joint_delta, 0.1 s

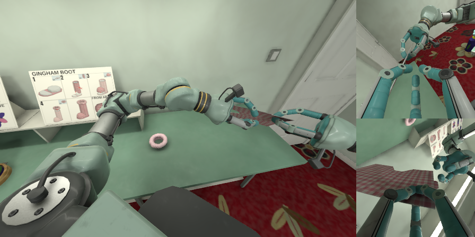R joints 61 52 -47 111 -72 48 108, 513 -90 380, 25 96 -15, -33 23 92, 0, tips 0 -6 145, 5 3 146, -7 5 146. L joints 77 43 -60 134 -130 54 -68, 452 -14 393, 40 -86 -31, -90 -44 7, 17, tips 0 16 147, 14 -8 147, -14 -8 146. Torso joints 366. Base. Head 30 40. Camera 100 42 630, 66 38 -65, 50 -87 0

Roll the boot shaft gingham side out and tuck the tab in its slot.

R500500500501500500500522t500519488i475486479m526485479 L502487496485495498494501i500500500m500500500 B500500500 E499501
